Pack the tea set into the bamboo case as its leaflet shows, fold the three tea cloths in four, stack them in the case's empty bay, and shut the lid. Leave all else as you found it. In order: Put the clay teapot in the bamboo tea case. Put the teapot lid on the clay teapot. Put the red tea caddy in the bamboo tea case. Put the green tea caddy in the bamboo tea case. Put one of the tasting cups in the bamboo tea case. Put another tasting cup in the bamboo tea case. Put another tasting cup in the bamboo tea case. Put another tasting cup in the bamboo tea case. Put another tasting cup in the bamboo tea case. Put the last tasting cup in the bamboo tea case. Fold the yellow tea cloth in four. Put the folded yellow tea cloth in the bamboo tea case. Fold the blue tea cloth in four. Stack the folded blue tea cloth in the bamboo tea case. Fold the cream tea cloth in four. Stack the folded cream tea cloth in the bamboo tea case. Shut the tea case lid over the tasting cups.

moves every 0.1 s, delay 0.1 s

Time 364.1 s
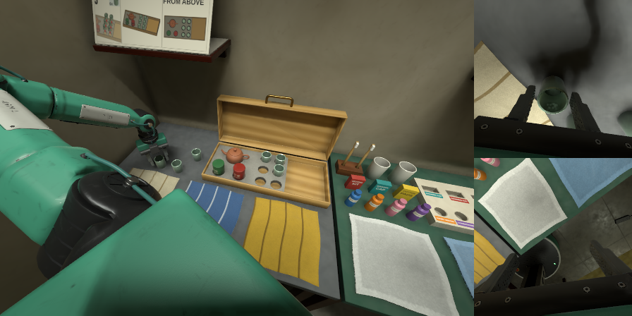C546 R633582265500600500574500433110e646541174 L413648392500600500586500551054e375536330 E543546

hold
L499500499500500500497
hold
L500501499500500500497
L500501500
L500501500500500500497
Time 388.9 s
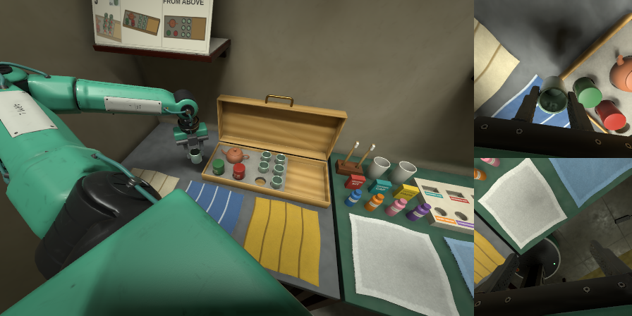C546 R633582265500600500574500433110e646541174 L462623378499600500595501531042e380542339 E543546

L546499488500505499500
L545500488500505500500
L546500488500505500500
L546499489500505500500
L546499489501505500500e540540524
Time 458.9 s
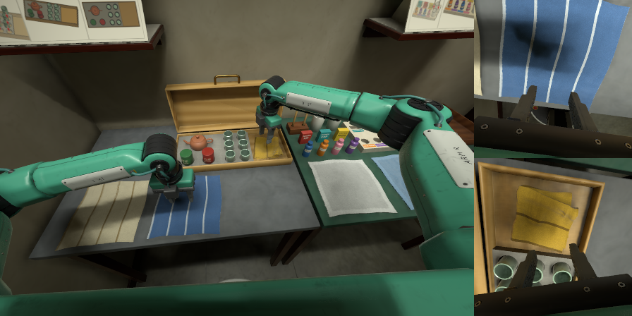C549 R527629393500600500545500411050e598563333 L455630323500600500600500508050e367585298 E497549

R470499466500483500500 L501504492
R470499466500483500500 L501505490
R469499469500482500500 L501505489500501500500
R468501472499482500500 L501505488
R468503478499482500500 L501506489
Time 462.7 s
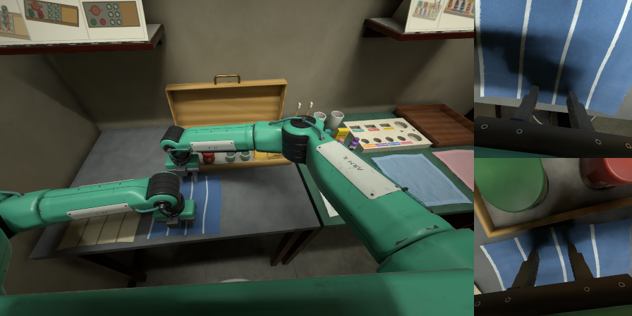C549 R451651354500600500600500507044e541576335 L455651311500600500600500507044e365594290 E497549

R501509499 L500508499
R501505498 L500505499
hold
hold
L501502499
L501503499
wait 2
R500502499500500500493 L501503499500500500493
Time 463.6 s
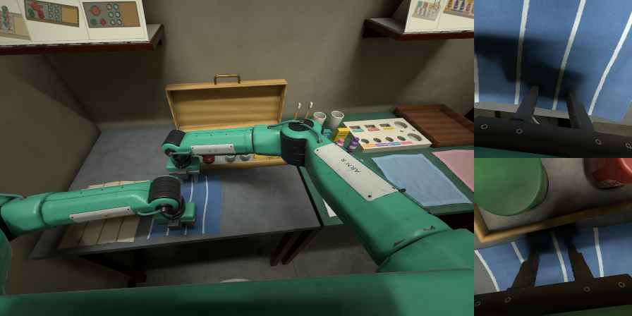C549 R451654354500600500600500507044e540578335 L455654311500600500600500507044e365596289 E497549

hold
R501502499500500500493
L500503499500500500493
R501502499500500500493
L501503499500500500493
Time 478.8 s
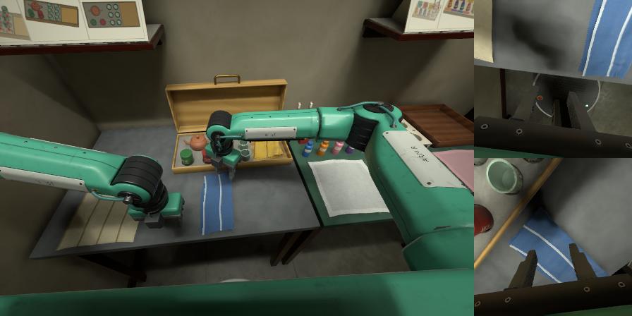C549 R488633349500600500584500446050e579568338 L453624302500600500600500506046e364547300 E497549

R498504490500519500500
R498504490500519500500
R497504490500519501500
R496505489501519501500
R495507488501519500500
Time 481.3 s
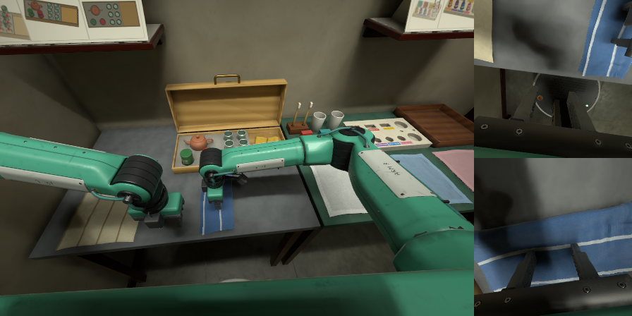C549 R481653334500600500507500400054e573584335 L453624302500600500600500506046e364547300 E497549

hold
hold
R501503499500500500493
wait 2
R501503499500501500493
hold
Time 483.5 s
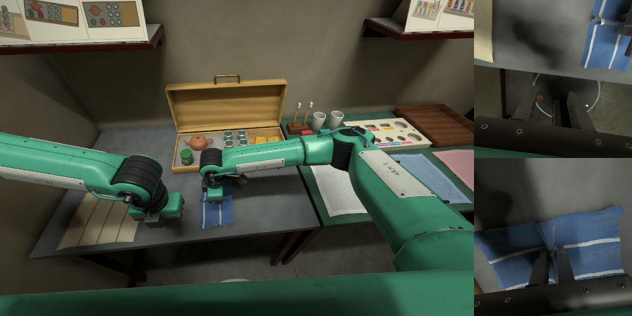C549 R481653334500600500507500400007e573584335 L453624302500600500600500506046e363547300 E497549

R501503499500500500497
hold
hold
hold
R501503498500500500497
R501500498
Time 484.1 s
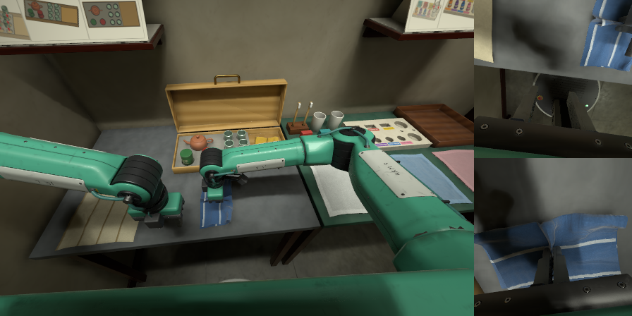C549 R482653334500600500507500400003e574584335 L453624302500600500600500506046e364547300 E497549

R501494499
R500485499500500500504
R500477499
R500473499
R500471500
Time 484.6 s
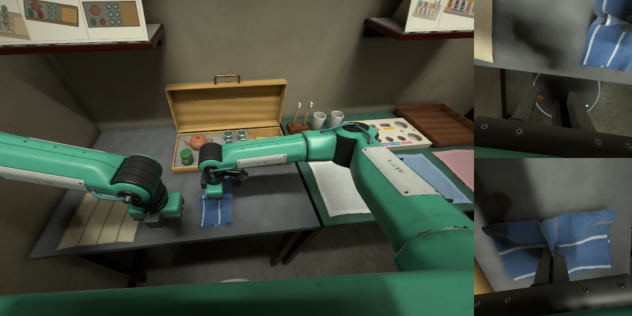C549 R482648334500600500507500400003e574581336 L453624302500600500600500506046e364547300 E497549

R500472499
R500472499
R501472499
R501472499
R503472500
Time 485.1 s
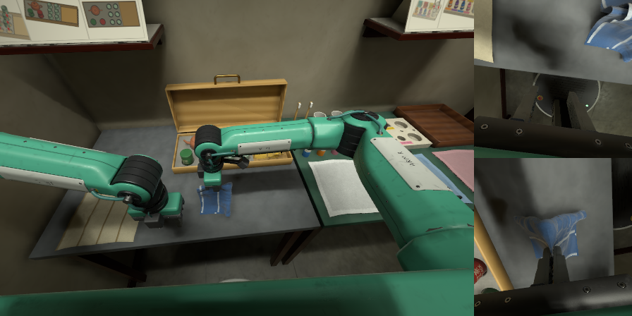C549 R482631334500600500507500400003e575574338 L453624302500600500600500506046e364547300 E497549

R508473502
R515474504
R522476505
R527481505
R532489507
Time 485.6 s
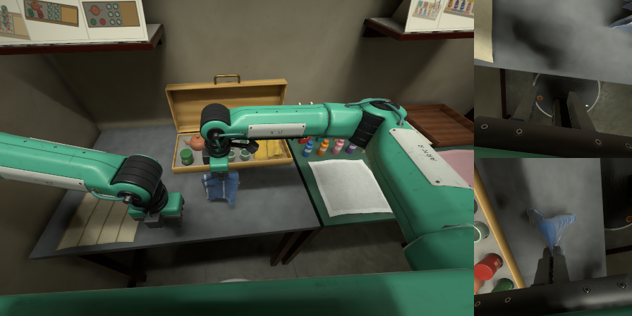C549 R487619335500600500507500400003e580566338 L453624302500600500600500506046e364547300 E497549

R535496507
R537500507500499500500
R537501507
R538501507500498500500
R538502508e535495485
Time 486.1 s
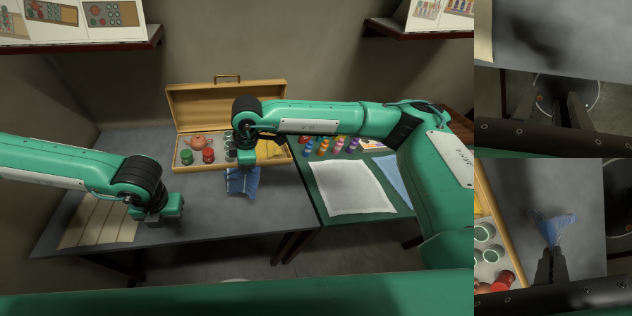C549 R505616340499600500508500400003e598564333 L453624302500600500600500506046e363547300 E497549

R538502508500499499500
R537501508500499499500
R537502507
R538502507500499500500
R538502507500499500500
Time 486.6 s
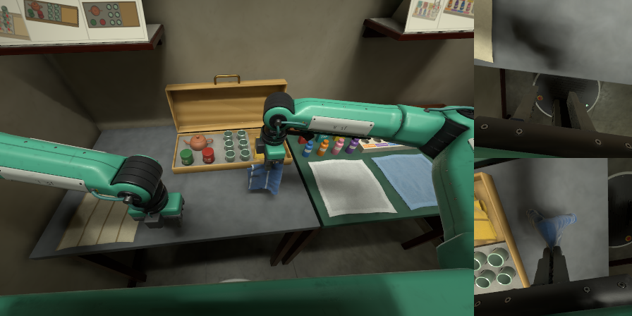C549 R526617345500600500510500401003e615563325 L453624302500600500600500506046e363547300 E497549

R534501506500499500500
R526501505
R516501503
R507501501
hold
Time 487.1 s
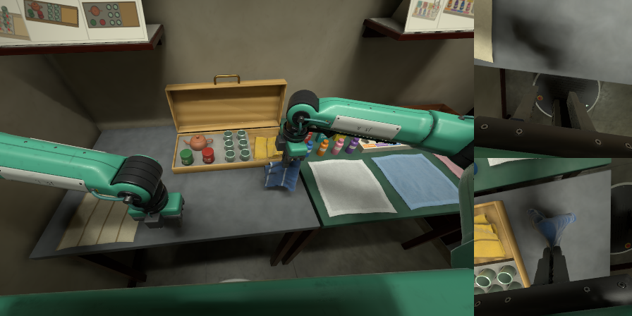C549 R539617348500600500511500401003e627563316 L453624302500600500600500506046e363547300 E497549

hold
hold
R500500499500499500500
hold
hold
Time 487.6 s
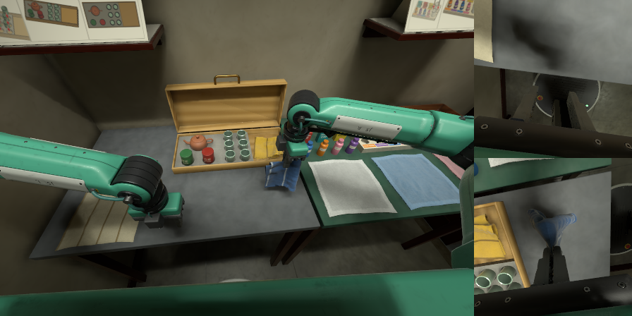C549 R540617348500600500512500401003e627563316 L453624302500600500600500506046e363547300 E497549

hold
hold
R499503505
R499505511
R499508518
R500510523
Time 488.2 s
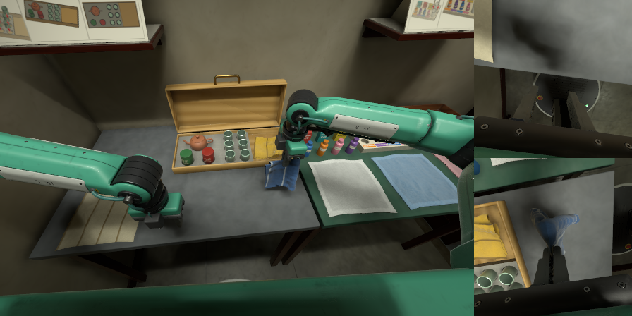C549 R539618350500600500512500401003e626563317 L453624302500600500600500506046e363547300 E497549

R499511525
R499511525
R499511524
R499511522
R499511521
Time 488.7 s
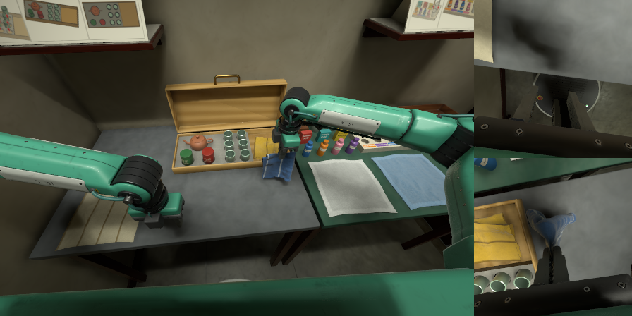C549 R539623363500600499512499401003e621566320 L453624302500600500600500506046e363547300 E497549

R499510520501500500500
R499510520e490500507
R499510520
R499510520
R499510520
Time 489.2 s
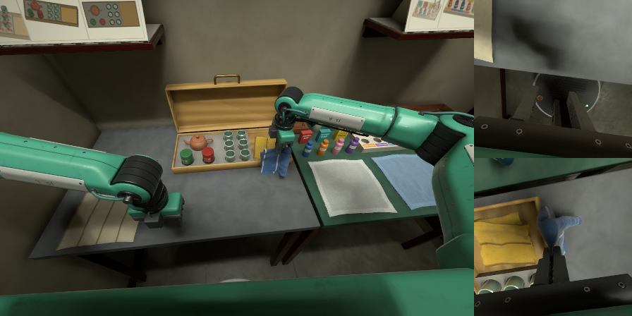C549 R538628374500600500512500401003e616567324 L453624302500600500600500506046e363547300 E497549

R499510520
R498510521
R498509521
R498509521
R498509521
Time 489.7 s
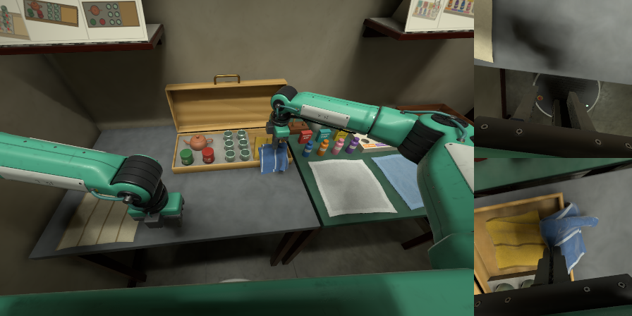C549 R537633385500600500512500401003e610569327 L453624302500600500600500506046e363547300 E497549

R498509520
R498509520
R499509520
R499511520
R499512520
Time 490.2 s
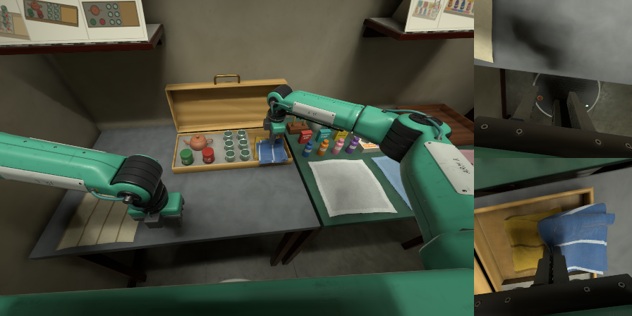C549 R536638396500600500512500401003e601571331 L453624302500600500600500506046e363547300 E497549

R499513519
R498513518
R499513518
R498513518
R499511515
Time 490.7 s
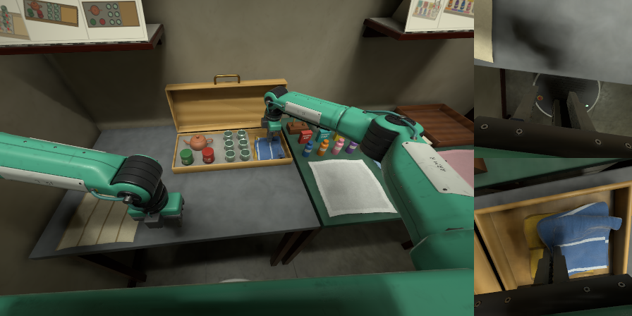C549 R535644407500600500512500401003e592575334 L453624302500600500600500506046e363547300 E497549

R499508510
hold
R500501501
hold
hold
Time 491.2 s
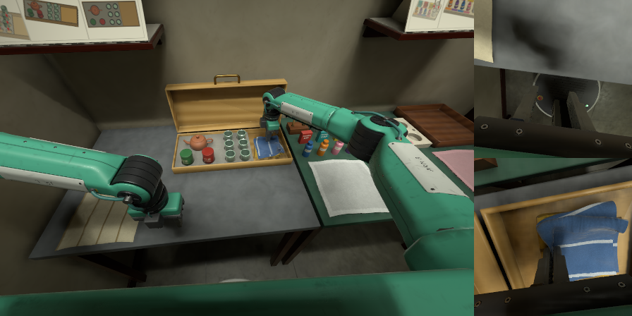C549 R535647412500600500512500401003e586576335 L453624302500600500600500506046e363547300 E497549

hold
hold
R500500499500500500510
R500499500500500500527
R500499501
R500498501500500500514
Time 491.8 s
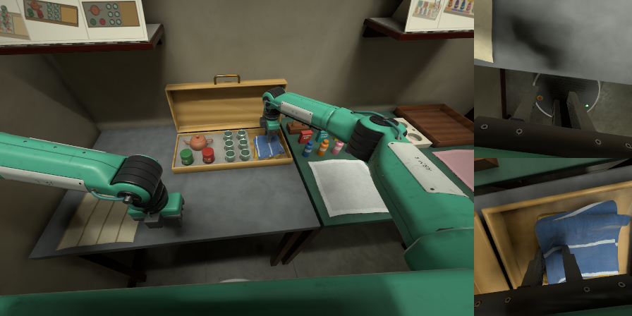C549 R535647412500600500512500401026e585576335 L453624302500600500600500506046e363547300 E497549

R501498501
hold
R500500500
hold
hold
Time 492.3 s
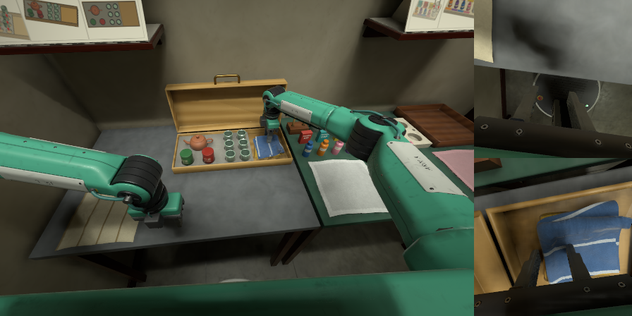C549 R535646413500600500512500401040e585576335 L453624302500600500600500506046e363547300 E497549

R501500499
R501499499
R501497499
R500493499
R500488499
R500484498
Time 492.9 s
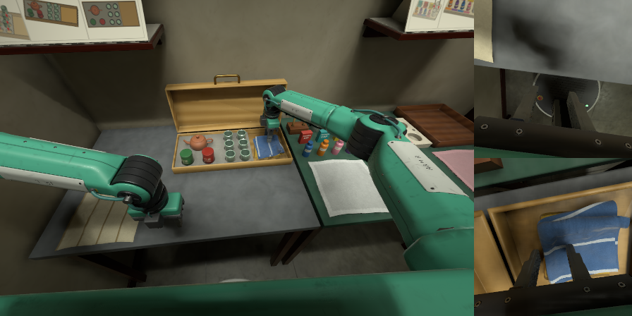C549 R535646413500600500512500401040e585575335 L453624302500600500600500506046e363547300 E497549

R500481495500498500500
R498480489500495500500
R497479479500490500500
R496477471500486500500
R495478466500484500500
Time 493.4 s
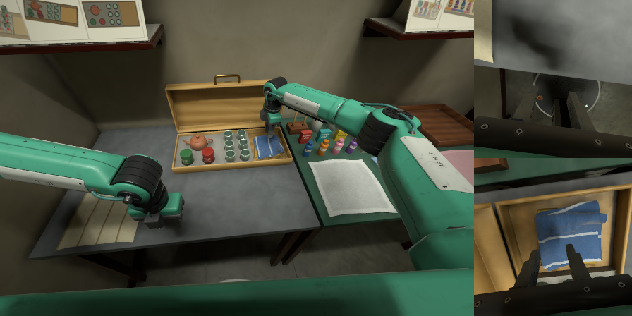C549 R534636410500600500517500401040e591570335 L453624302500600500600500506046e363547300 E497549

R493480465500483500503
R492485467500482500500
R491491469499482500500
R491495470499483500500
R491497470499483500504
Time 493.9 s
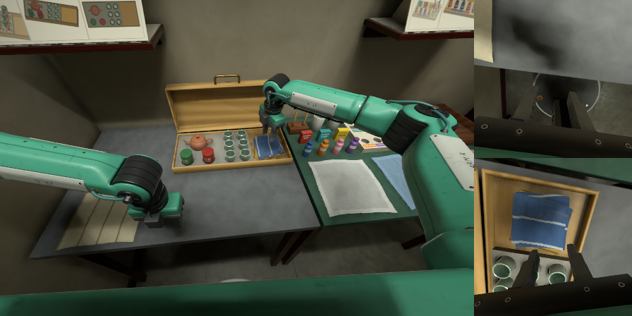C549 R531626393500600501545501411043e602566331 L453624302500600500600500506046e363547300 E497549

R491497471499483500500
R491497472499483500500
R493497477500486500500
R495499483500490500500
R498500491
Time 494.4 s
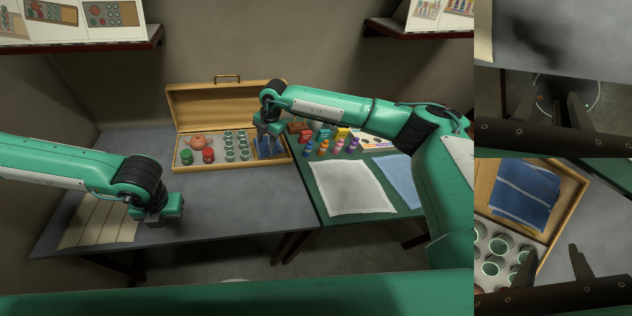C549 R526624378500600500571500430047e606565329 L453624302500600500600500506046e363547300 E497549

R499500497
hold
hold
hold
L501501500
B500500502
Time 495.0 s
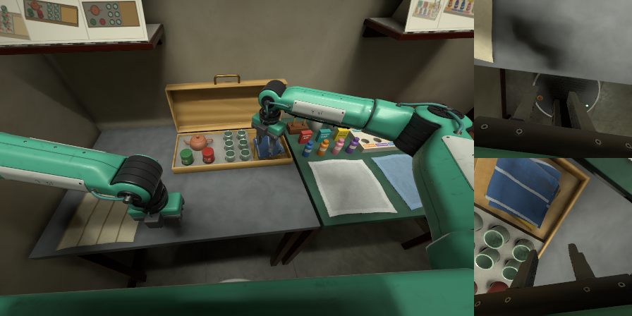C549 R526624376500600500574500433047e606565329 L453624302500600500600500506046e363547300 E497549

L502501500 B500499503
L502501500500501500500 B500499504
L502501500 B500499505
L503500501500501500500 B500499507
L503500501500502500500 B500499508
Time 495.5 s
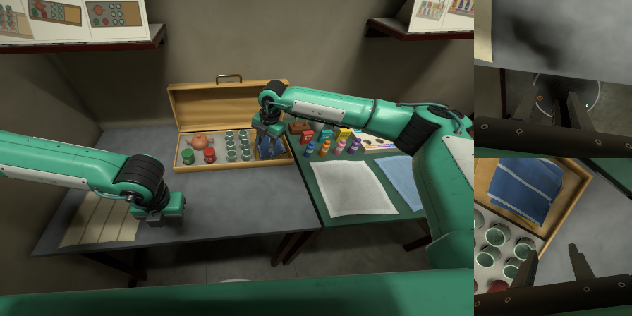C549 R526624376500600500574500433047e606565329 L454624303500600500600500505046e364547301 E497549

L504501502 B501498509
L504501502500502500500 B501498510
L504501503500502500500 B500498511
L505501502500502500500 B500498512
R500500498 L505501502501503500500 B500497513
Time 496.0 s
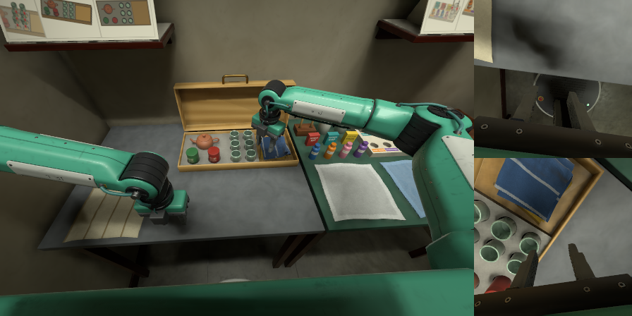C549 R526624376500600500574500433047e606565329 L456624304500600500600500502046e366546303 E497549

L506500503501503500500 B501497515
L507500504500503500500 B501497515
L507501503500503500500 B501497516
L507501503500504500500 B500497517
L508500503500504500500 B500497519
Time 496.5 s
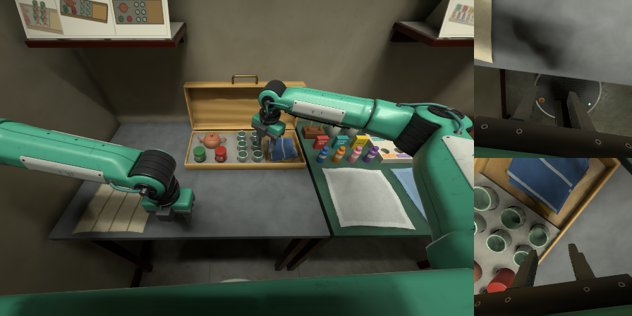C549 R526624376500600500574500433047e607565328 L459624306500600500600500496046e370546307 E497549

L508500503500504500500 B501497519
L508501504500504500500 B501496520
L509502504500504499500 B501496521
L510501504500504499500 B501496522
L509500503500504500500 B501496522
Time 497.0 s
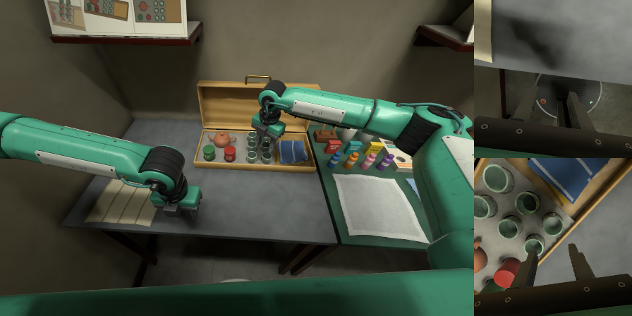C549 R526624376500600500574500433047e607565328 L464624308500600500599500489046e374546311 E497549

L509501504500504500500 B500496522
L511501504500505500500 B500496523
L511501503501505500500 B501496524
L511501503501505500500 B501495525
L511501504500505500500e512496508 B501495525
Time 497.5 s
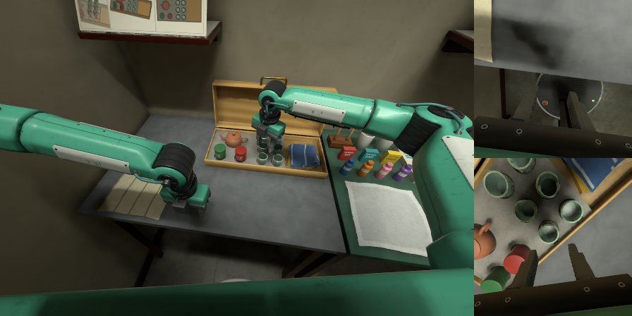C549 R526624376500600500574500433047e607565328 L469624311500600500598500481046e379546315 E497549

L512500503500505500500 B501495525
L512500502500505500500 B501496525
L512501503500505500500 B501495526
L511501503500505500500 B501495526
L512501503500505500500 B501495526
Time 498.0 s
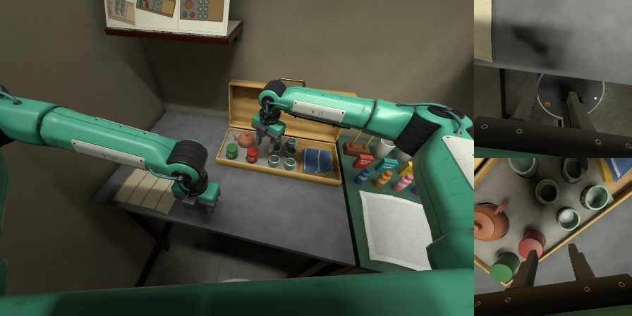C549 R526624376500600500574500433047e606565329 L474624313500600500596500473046e385546318 E497549

L513501502500505500500 B501496526
L512501502500505499500 B501495526
L512500502500505499500 B501495526
L512500502500505500500 B501495526
L513500501501505500500 B501495526
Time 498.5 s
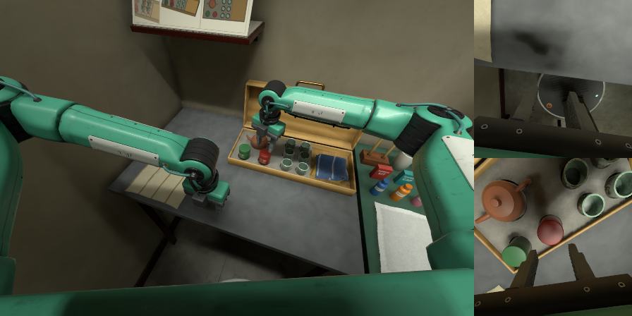C549 R526624376500600500574500433047e606565329 L481624314500600500593500464046e391546321 E497549

L512501501501505500500 B501495526
L512501501500506500500 B501495526
L512501501500505500500 B501496526
L512501500500505500500 B501496525
L511501500500505500500 B501496525
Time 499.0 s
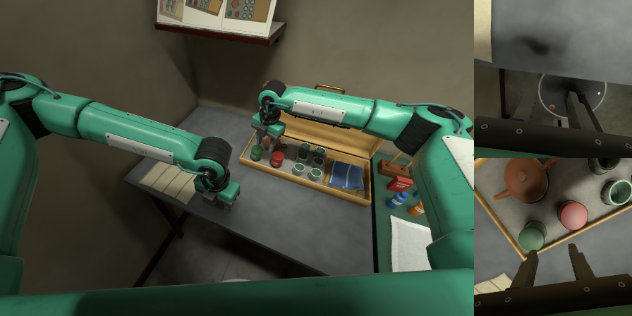C549 R526624376500600500574500433047e606565329 L487624315500600500589500455046e398546325 E497549

L511500500500505500500 B501495524
L511500500500504500500 B501495524
L511501499500504500500e513497504 B500496523
L511501499500505500500 B500496523
L510500499500505499500 B501496522
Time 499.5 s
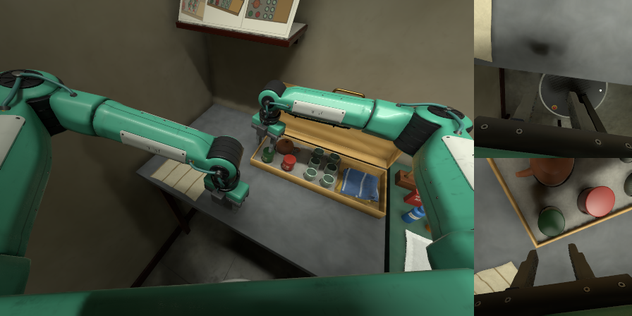C549 R526624376500600500574500433047e607565328 L494624316500600500585500447046e405546328 E497549

L510500499500504499500 B501496521
L510501499500504500500 B501496520
L509501498501504500500 B501496520
L509501498501504500500 B501497519
L508501499500503500500 B500497518
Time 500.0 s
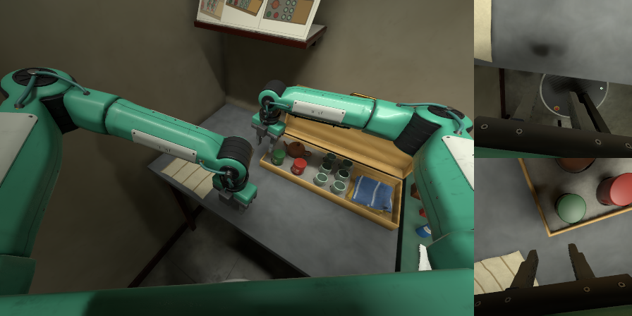C549 R526624376500600500574500433047e606565329 L498624315500600500581500441046e410546329 E497549

L508500499500503500500 B500497517
L508500498500503500500 B501497516
L507501498500503500500 B501497515
L506501499500503500500 B500497514
L506501498500503500500 B500497513
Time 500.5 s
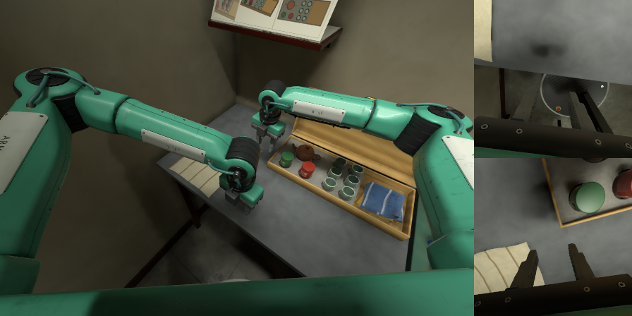C549 R526624376500600500574500433047e607565329 L503624315500600500577500437046e415547330 E497549

L506500498 B500498512
L505501498500502500500 B501498511
L504501499 B501499510
L503501498500502499500 B501499508
L503501499 B500499507
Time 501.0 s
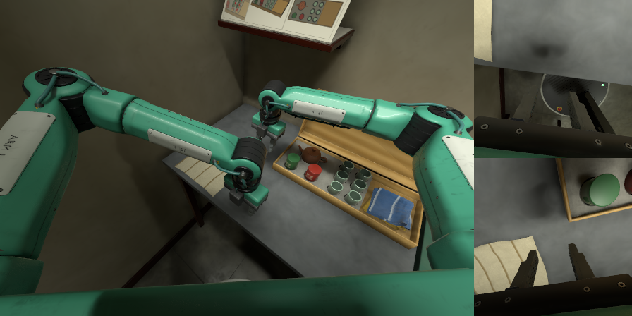C549 R526624376500600500574500433047e606565329 L506624315500600500575500434046e418547331 E497549

L502500498500501500500 B500498506
L503500498 B500499505
L502501499501501500500 B500499504
hold
hold
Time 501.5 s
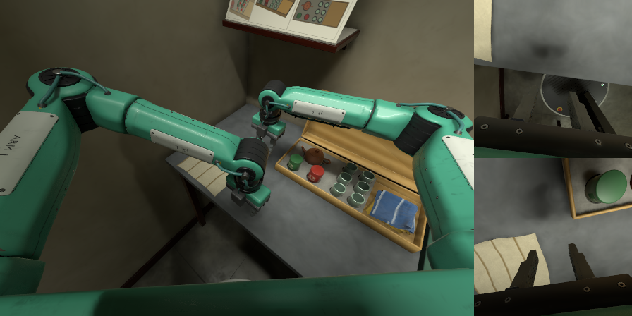C549 R526624376500600500574500433047e606565329 L507624315500600500574500432046e418547331 E497549

L500500499
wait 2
R499501499 L499501500
R496502502 L494502506
R491503505 L487504514
R483506510500499500500 L478507524500499500500
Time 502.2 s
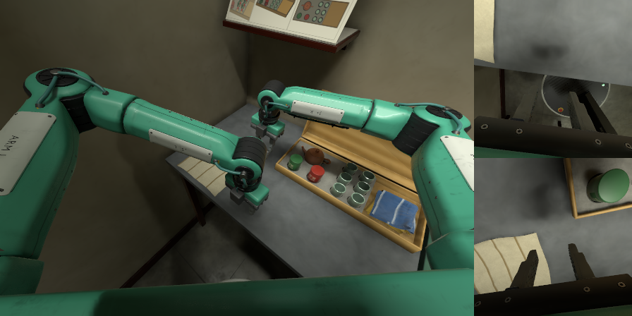C549 R525624376500600500574500433047e605565330 L506624316500600500573500432046e417547331 E497549

R476508514 L472509531
R472509516500499500500 L470509534500499500500
R472509517 L470509535500498500500
R472510517501499500500 L470509535
R472510517 L470510535
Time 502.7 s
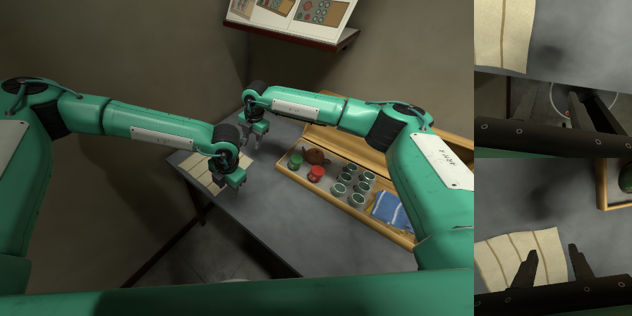C549 R512628384500600499575500434047e593567335 L491629333500600500575500434046e403549327 E497549

R473512516500499500500 L470511534500499500500
R475514516500499500503 L470513533500499500503e482504492
R476518515 L471516532
R477520514 L471519531
R479522512 L471522530
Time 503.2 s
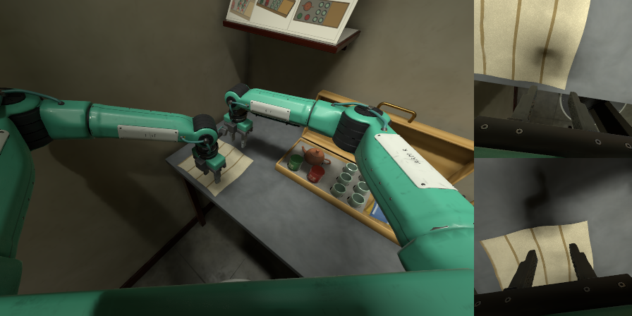C549 R499636393500600499576499435050e575571338 L475635351500600499576499435049e392552322 E497549

R481521512 L472522529
R485516509 L477518524
R490511505 L484512517
R495505502 L492506508
hold
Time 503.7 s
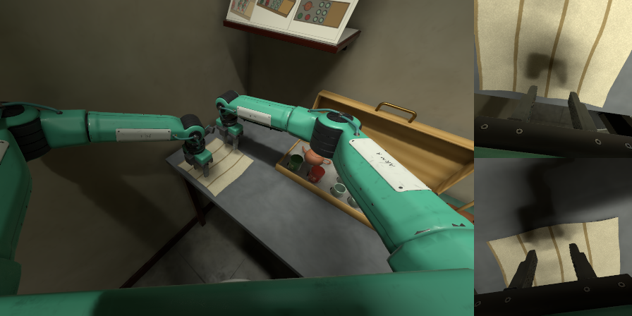C549 R491644398500600499576499435050e561575338 L464644363500600499576499435049e388558320 E497549

hold
hold
hold
R501504499 L500505500
R501509499 L499510501
R501516500 L498516502
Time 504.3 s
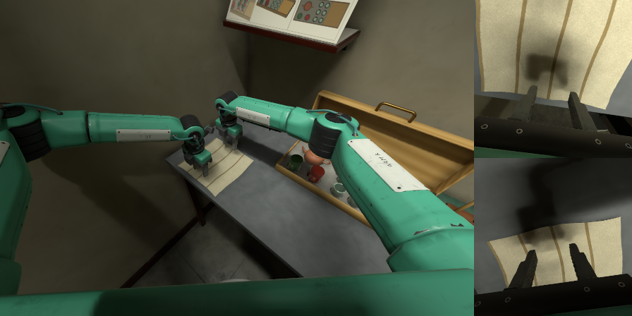C549 R490645398500600500576500435050e560576338 L463645364500600500576500435049e388559320 E497549

R500519500 L498518503
R500518499 L498517503
R500514498 L499513501
R500508499 L500509500
R501505499 L500505499
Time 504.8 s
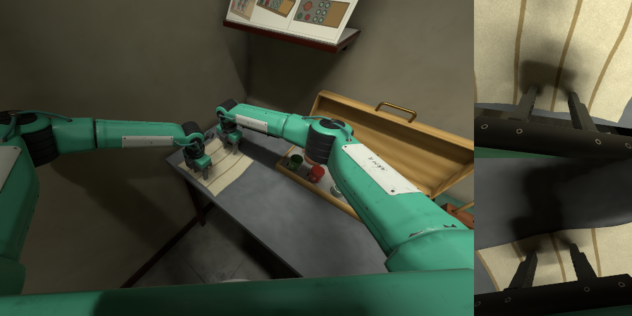C549 R490653398500600500576500435050e558580337 L462653365500600500576500435049e389563320 E497549

L500505499
hold
hold
R501502499500500500493 L500505499500500500493
hold
R500502499500500500493 L500505498500500500496
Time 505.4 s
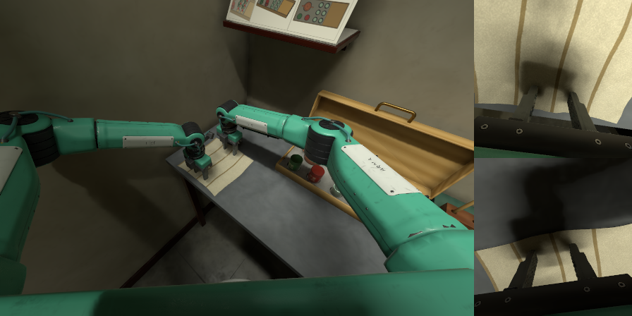C549 R490654398500600500576500435044e558580337 L462653366500600500576501435042e389563321 E497549

hold
hold
L500505499
hold
hold
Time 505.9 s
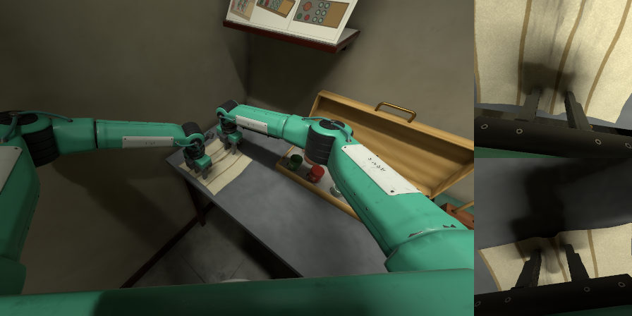C549 R490654398500600500576500435037e558580337 L462653366500600501576501435038e389563321 E497549

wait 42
R500502499500500500493 L500505499500500500493
hold
R501502499500500500495 L500505499500500500494
hold
hold
